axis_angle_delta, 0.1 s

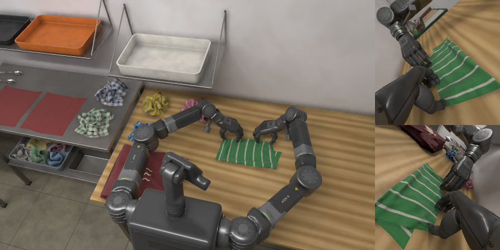R 626 -247 20, 0 4 -100, -4 100 4, 46, tips 15 17 124, 21 78 125, 4 78 125, -13 78 122, -28 80 110. L 609 -86 20, 0 -4 -100, -6 100 -4, 46, tips 15 -16 124, 21 -77 125, 4 -77 125, -13 -78 122, -28 -80 109. Base. Camera -302 -254 1293, 58 24 -78, 27 -96 -10

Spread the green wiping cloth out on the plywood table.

right position: 0.0 0.0 -0.7; gripper: 4.2; thumb: 0.0 0.4 0.0; index: 0.0 -0.2 0.0; middle: 0.0 -0.2 0.0; ring: 0.0 -0.4 0.0; little: 0.0 -0.3 -0.1
left position: 0.0 0.0 -0.7; rotation: 0.28 -0.94 -0.22 0.1; gripper: 4.2; thumb: 0.0 -0.4 0.0; index: 0.0 0.2 0.0; middle: 0.0 0.1 0.0; ring: 0.0 0.4 0.0; little: 0.0 0.4 0.0
base: 0.0 0.0 0.0
